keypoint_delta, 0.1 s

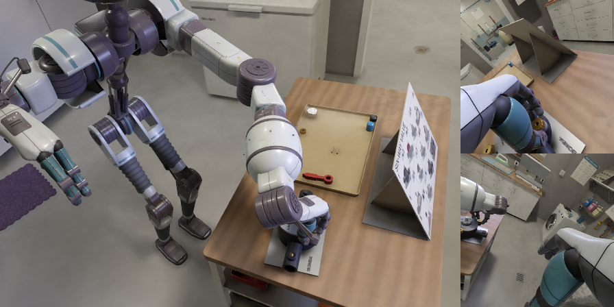R -408 501 491, 0 100 0, 77 0 -64, 119, tips 21 -14 152, 30 130 154, 6 130 155. L 122 874 557, 0 100 0, -67 0 -74, 30, tips 21 -32 153, 34 -83 154, 10 -83 154. Base. Camera 1795, -8 69 72, 99 12 0

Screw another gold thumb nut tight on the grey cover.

R500500500 L500500500506500507495500494t500494500i500504501m500505500 B500500500
